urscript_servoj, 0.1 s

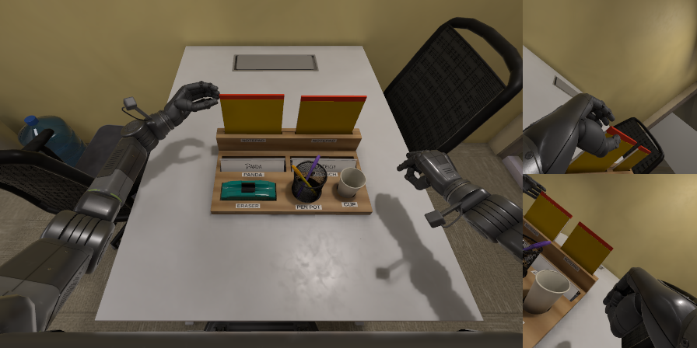R joints -20 64 -2 109 19 -5 40, 450 -374 131, 55 15 -82, 79 21 57, 0, tips 21 44 81, 17 48 124, 6 43 75, -10 40 67, -22 38 60. L joints 39 20 -23 52 136 -49 -18, 627 130 227, 3 -100 9, -99 -4 -13, 26, tips 15 -26 124, 21 -67 125, 4 -67 125, -12 -68 121, -27 -70 109. Torso joints 327. Base. Head 0 54. Camera 73 -2 657, 57 0 -82, 0 -100 0
servoj([-0.3481, 1.1102, -0.0434, 1.9031, 0.3253, -0.0940, 0.6988]) # right
rq_move(255) # right
set_thumb([0.021, 0.044, 0.081]) # right
set_index([0.017, 0.048, 0.124]) # right
set_middle([0.006, 0.043, 0.075]) # right
set_ring([-0.010, 0.040, 0.067]) # right
set_little([-0.022, 0.038, 0.060]) # right
servoj([0.6833, 0.3577, -0.3977, 0.9089, 2.3768, -0.8588, -0.3066]) # left
rq_move(186) # left
set_thumb([0.015, -0.026, 0.124]) # left
set_index([0.021, -0.067, 0.125]) # left
set_middle([0.004, -0.067, 0.125]) # left
set_ring([-0.012, -0.068, 0.121]) # left
set_little([-0.027, -0.070, 0.109]) # left
set_torso([0.327])
set_base([0.000, 0.000, 0.0000])
set_head([-0.0013, 0.9497])

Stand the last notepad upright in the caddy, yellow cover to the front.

set_thumb([0.022, 0.044, 0.081]) # right
set_index([0.017, 0.048, 0.125]) # right
set_middle([0.006, 0.043, 0.074]) # right
servoj([0.6831, 0.3660, -0.3992, 0.9271, 2.3738, -0.8508, -0.2908]) # left
rq_move(148) # left
set_thumb([0.015, -0.017, 0.125]) # left
set_index([0.021, -0.076, 0.126]) # left
set_middle([0.004, -0.077, 0.125]) # left
set_ring([-0.012, -0.077, 0.121]) # left
set_little([-0.027, -0.078, 0.109]) # left
set_base([0.000, 0.000, 0.0001])
